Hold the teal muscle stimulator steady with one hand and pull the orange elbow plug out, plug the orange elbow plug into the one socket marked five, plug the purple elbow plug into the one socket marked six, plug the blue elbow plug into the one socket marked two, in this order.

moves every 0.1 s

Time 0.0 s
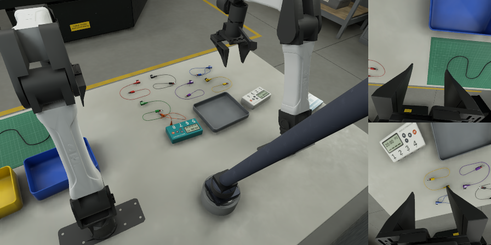C548 R556632448501600497411499455075 L424634381502600498411501455075

L500500500500500500460
R493500495501498501500 L507500504500500500460
R481499486501494503500 L519501510499500499460
R468498473503484508500 L535502517499500498479
R457497461505471513500 L550504523499500498500
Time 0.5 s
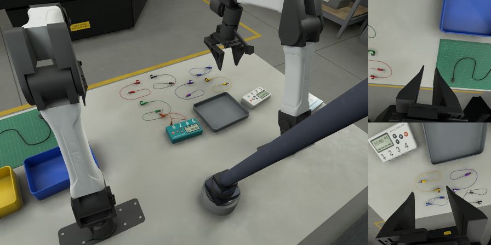C548 R547632440494600499419495442075 L433634385503600497411502455026

R454497450507461518500 L560505523498500498500
R455499444507455520500 L565505521497501498500
R461501439508451522500 L568504515497501498500
R465503437508449523500 L569504509497500498500
R472506434508450523500 L569506504496500498500
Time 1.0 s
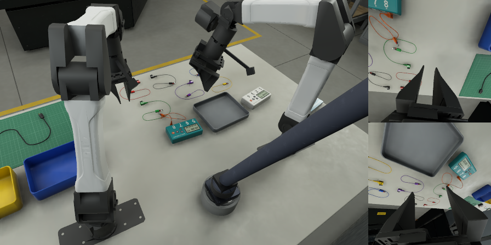C548 R527633412461592492490488401075 L465636394506600494410503456026

R478509433508451523500 L569509501496500499500
R487513440507459519500 L567512495496500500500
R492517451505470515500 L565514487495500500500
R497518468503483509500 L555517485496500500500
R500516484501493503500 L542520486497500500500
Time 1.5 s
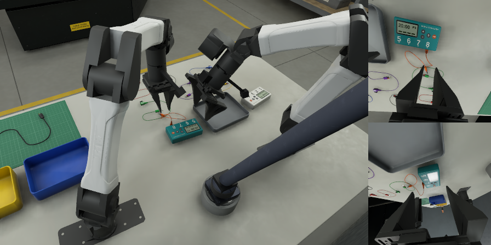C548 R522639389447581475542500409075 L493641391507599489410501456026

R501510494 L528520490
L516517494
L507512497
L503506498499500500500
hold
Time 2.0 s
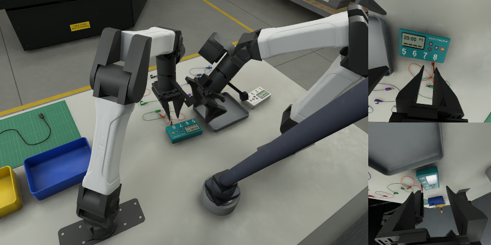C548 R522641388447581475543500410075 L500647389506599488410500457026

hold
hold
L501503500
hold
hold
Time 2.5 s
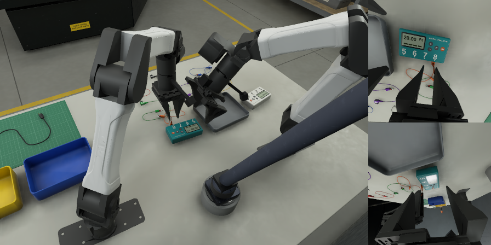C548 R522641388447581475543500410075 L500647389507599488410501457026

hold
hold
R497506497 L501502499
R494511496
R493518496500500499500
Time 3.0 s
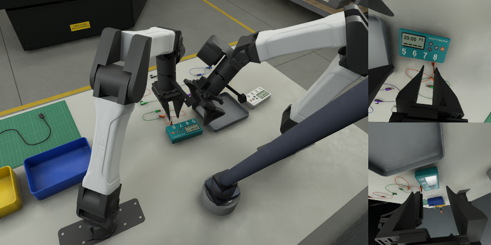C548 R521644387447581474544500410075 L500647389506599488410500457026

R494523498 L500502499
R497527499 L496502499500499501500
R500527500501499500500 L493504498501499503500
R501522500 L494510497501499503500
R501518500500500499493 L498515498500500502500
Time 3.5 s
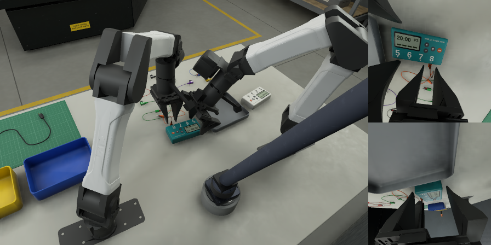C548 R519654387447581475544501410075 L498651387503599487410497456026

R501513500 L500515499
R501509499500500499460 L501512500
R501505499501500500460 L500509498
R501504500500500500490 L500507499
R501504500500500499490
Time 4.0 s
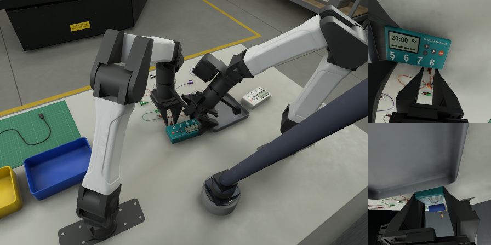C548 R519656387447581475544500410060 L499655387503599488410498456026

R502505499500499499490
R506507499500500497500
R510511497500500495500
R516515497499500492500
R521518496499500490500
R522518495
hold
hold
L499502500499500500500
L499501500498500499474
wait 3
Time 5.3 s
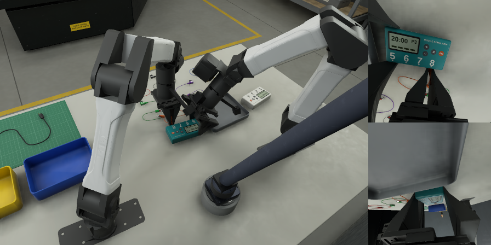C548 R519656387447581475544501410060 L498655387504599486410497456007

hold
hold
L500501501499500500500
hold
hold
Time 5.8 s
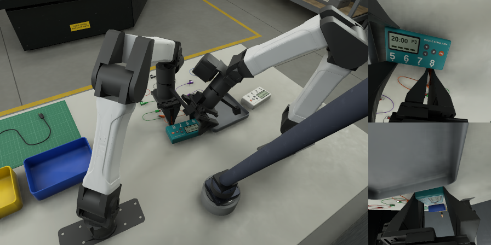C548 R519656387447581475544501410060 L498655387504599485410497456007

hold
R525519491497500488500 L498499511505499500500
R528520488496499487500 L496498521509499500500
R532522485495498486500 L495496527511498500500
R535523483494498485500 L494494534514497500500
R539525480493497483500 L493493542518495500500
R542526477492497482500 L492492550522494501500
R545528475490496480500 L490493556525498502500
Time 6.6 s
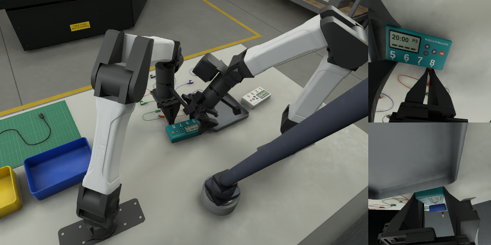C548 R520657387448581475543500410060 L498655389504599488411498454007

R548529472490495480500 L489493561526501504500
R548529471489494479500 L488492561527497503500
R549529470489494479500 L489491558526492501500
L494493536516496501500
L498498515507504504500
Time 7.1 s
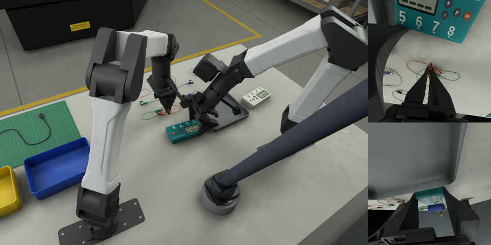C548 R520657386448581474545500410060 L495653402502600509412506453008

L498499509504501502500
L498500507503495499500
L500502504502497500500
L500502500500502502500
L499501500
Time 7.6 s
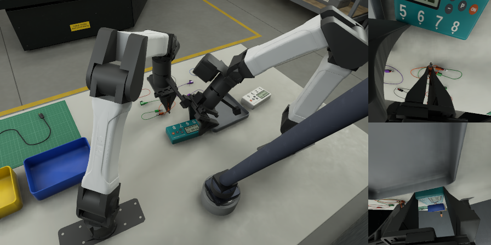C548 R520657386448581473545500411060 L495653404501599511412506453007

hold
hold
R525515488495495489500
R507503500498493497500
R504502503499490498500
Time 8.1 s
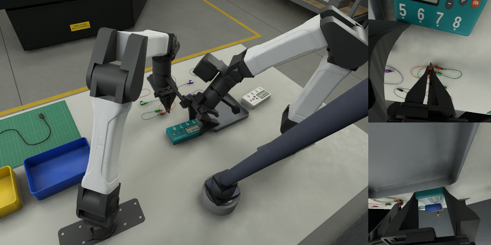C548 R519656386447580472549501413060 L495653404501599511412506453007

R503502502499487497500
R504501502500487497500
R503501501500489498500
R502501501500493499500
R501501500500496499500
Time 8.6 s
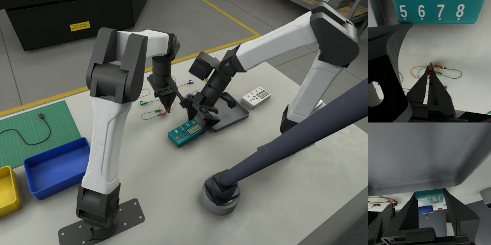C548 R520656387455581462564500423060 L495653404501599511412506453007

hold
hold
hold
hold
R501501500 L500501500
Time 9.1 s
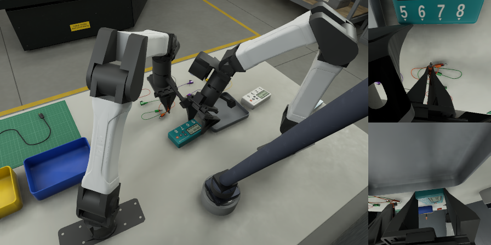C548 R520656387455581462565500424060 L495653404501599511412506453007

R500500500500500500515 L500500500500500500500
hold
hold
hold
hold
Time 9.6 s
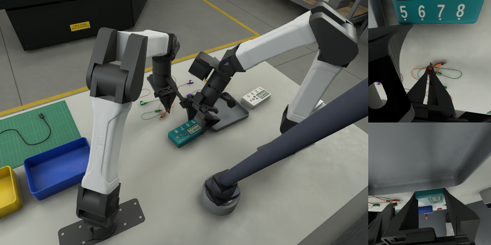C548 R520656387455581462565500424060 L495653404501599511412506453007

hold
hold
hold
hold
hold
R500497500
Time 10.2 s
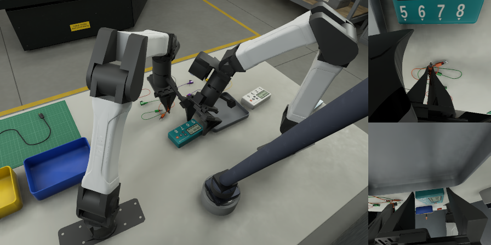C548 R520656387455581462565500424075 L495653404501599511412506453007

R500486500
R503475501501499501500
R519473496508495501500
R539479490516490499500 L501499499
R545486490525485498500 L505494498498499499500
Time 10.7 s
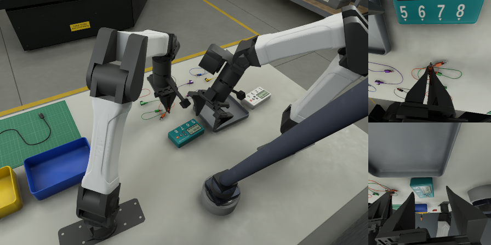C548 R529647385458586470571510431075 L495653404501599511412506453007

R538491492531481498460 L511489497495497498500
R525494494533479499460 L520491496490492497500
R514495497534479500460 L527499493486487496500
R503496499534480501460 L528507489485487497500
R494498501534480501476 L526509486487489498500
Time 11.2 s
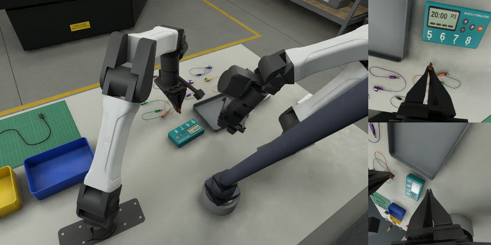C548 R537643383461592508588540474000 L505651400505600493421500439007

R481499503534480502500 L520507490493493499500
R471499504532481503500 L512503494498497499500
R467500504525486503500 L506501497
R470500504517491503500
R478503503
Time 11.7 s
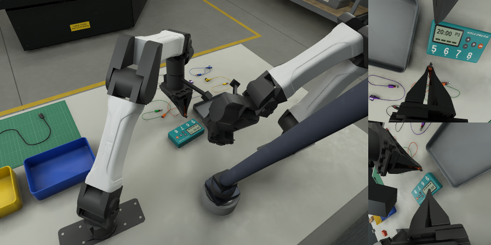C548 R523643384451580534587547514000 L509652398507599489423498436007

R486505501503498501500
R492504500
hold
hold
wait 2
R503505504502500499500
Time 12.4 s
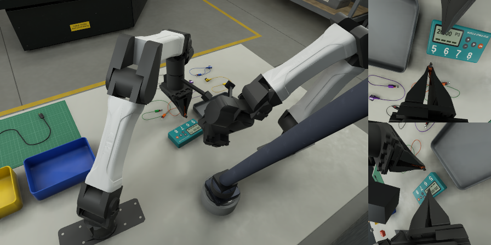C548 R521644384450580534587548515000 L509652398506599489423498436007

R506509506503501499500
R506514505 L504501498500500499500
R503515502 L506502496499500498500
R501513500 L507503494
R502511501501501499500 L506503494499499498500
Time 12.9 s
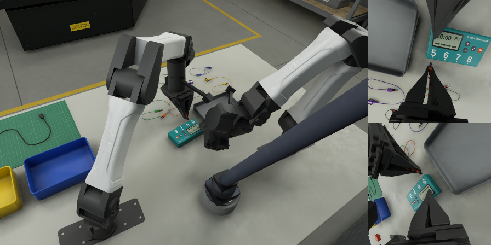C548 R522650385451579536587547516000 L511653397508599488423498436007

R509515500499500495500 L505502495
R519522498497499490500 L504501497
R532533495494498483500
R543543494493498477500
R545544493492498476500
R545544494
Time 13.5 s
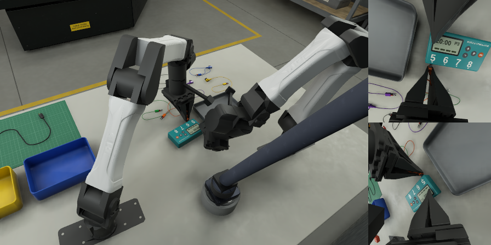C548 R523651386452580537588545516000 L512655395508599487423498436007

hold
hold
L502497500501500500500
R545545493 L501497499
R548547493492498474500 L501497499501499500500
R552550493491498472500 L501497498
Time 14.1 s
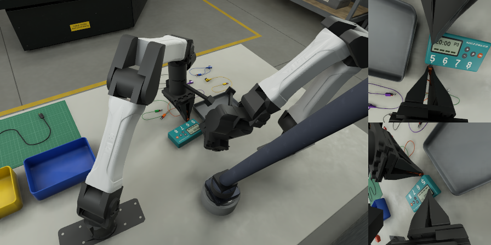C548 R523651385452580537588545516000 L512655395508599487424498436007

R554552492490498471500 L501497499
R557553490489498470500 L502497500501500500500
R558553490489498470500 L504497501
R559554491489498469500 L504497499501500499500
L506496496499501498500
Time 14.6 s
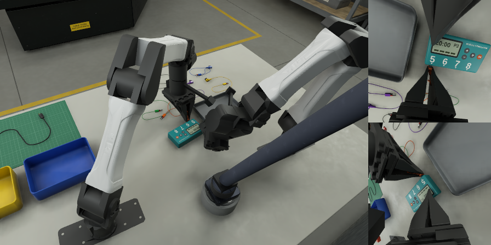C548 R523652386453580537588545516000 L512655395508599487424497435007

R559554492 L508495490497501498500
L510492487496501497500
R558554491489498469500 L511490484494501497500
R558554491 L512493484
L513497485493502497500
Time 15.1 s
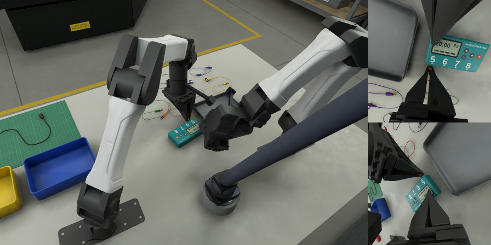C548 R523652386452580537588545516000 L512654394507599486424497435007

L511499486494501497500
L509500486495501496500
L507500485
L505498483
L506495483
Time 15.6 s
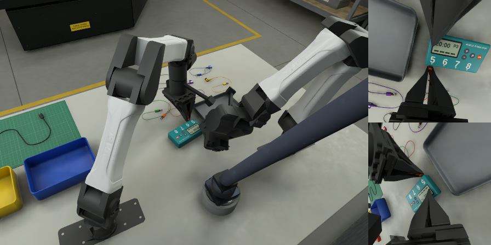C548 R523652386452580537588545516000 L512654394509599488424499435007

R559554492 L508492481
R557553493490499470500 L514494475489502497500
R555552495491499471500 L519495468486502495500
R552549496491499473500 L523491459482501493500
R549548497492499473500 L527487450478500491500
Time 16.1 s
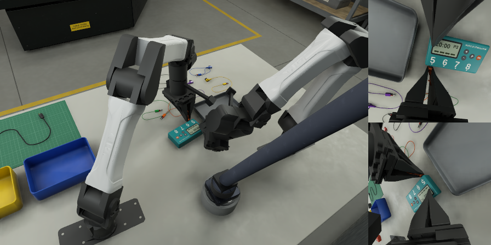C548 R523651386451579537587546516000 L513654393509599486424497435007

R549549499493500473500 L530485442474502490500
R548547500 L533484436471505489500
R551549500492500473500 L535482432470508489500
R554551500492500471500 L536481430471508490500
L536481429473506491500
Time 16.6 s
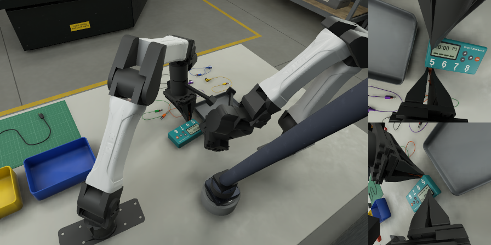C548 R523652386452579537588546516000 L514654392509598483423496437007

R554551500 L536481428474503492500
L534481429473500491500
L534480430469498489500
L534481430467502488500
R554551500 L534481432468505487500
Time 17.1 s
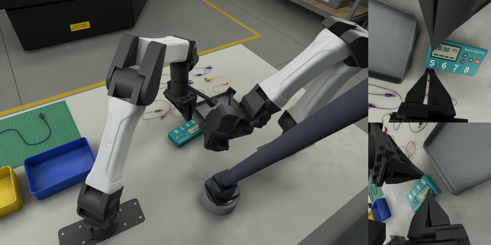C548 R523652386452579537587546516000 L514654392508599485424496435007

R553550498 L528485446475505490500
R551549497491499472500 L522490459483503493500
L521490461484502493500
hold
L521491460
hold
R550548497492499473500 L520490462484503493500
R541541497493499477500 L516491470488502495500
R534535497494499481500 L511492481492501496500
R536538495494498479500 L506494492497501498500
R539540494493498477500 L501496503501500500500
R540541494 L496497509504499501500
R540541494492498477500 L493497514506499501500
L495497513
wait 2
L496497507503499501500
L497498502502499500511
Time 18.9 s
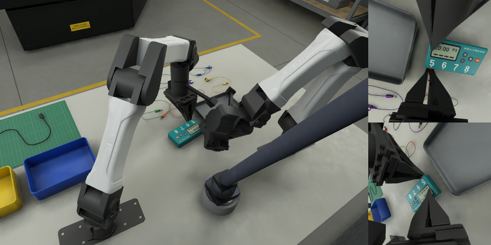C548 R523651386451579537587547516000 L513655394507599487424497435007

L497498502502499500500
L497499502501499501500
hold
R537538493493498479500 L497497503
R520521496496499488500 L497486504501500500500
